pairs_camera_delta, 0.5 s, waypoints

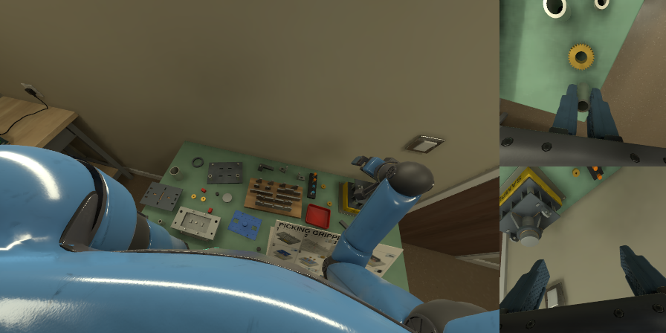R 405 14 601, 26 -6 96, -77 -61 17, 94. L -521 293 840, 0 53 85, -10 84 -53, 18. Base. Camera 902, 0 -53 -85

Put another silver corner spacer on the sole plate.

R: position x=+0 y=+0 z=+0 | L: position x=+0 y=-14 z=-23 rotation rx=+0.1 ry=-0.1 rz=+0.0 grip=-9 | base forward=+0 left=+0 turn_left=+0.0
